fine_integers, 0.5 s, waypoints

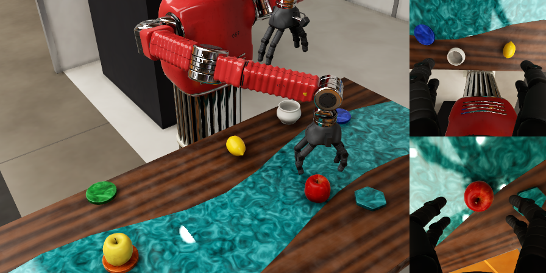R 672 -63 120, 0 0 -100, 50 86 0, 96, tips 18 -56 146, 18 56 147, -18 56 147, -18 -56 146. L 393 35 334, 0 0 -100, 0 -100 0, 126, tips 18 74 147, 18 -74 147, -18 -74 147, -18 74 147. Camera 1339 -845 955, -69 42 -59, 55 83 -5
67157,-6260,11962,8166,30330,-45,9567,1844,-5574,14648,1842,5593,14653,-1842,5562,14654,-1842,-5581,14620,39262,3539,33443,31413,-10,-30,12610,1842,7400,14657,1842,-7403,14656,-1842,-7404,14656,-1842,7408,14654

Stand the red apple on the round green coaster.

67592,-6340,4095,8167,30331,-46,8249,1844,-5017,14647,1842,4760,14648,-1842,4729,14649,-1842,-4653,14615,39268,3535,33442,31414,-11,-12,12610,1842,7400,14657,1842,-7403,14656,-1842,-7404,14656,-1842,7408,14654
